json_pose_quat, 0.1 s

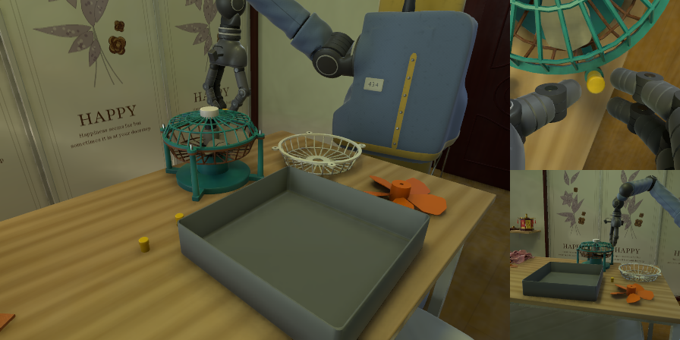R 591 -346 163, 4 -8 -100, 4 -100 8, 25, tips 0 -25 177, 15 23 178, -15 23 178. Base. Camera 1295 236 384, -75 -51 -43, -56 83 -1
{"arm": {"position": [0.591, -0.346, 0.163], "rotation": [0.038, 0.999, 0.021, 0.020], "gripper": 0.025, "thumb": [0.000, -0.025, 0.177], "index": [0.015, 0.023, 0.178], "middle": [-0.015, 0.023, 0.178]}, "base": [0.000, 0.000, 0.000]}

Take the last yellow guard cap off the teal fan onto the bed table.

{"arm": {"position": [0.590, -0.345, 0.152], "rotation": [0.038, 0.999, 0.021, 0.021], "thumb": [0.000, -0.024, 0.177]}}
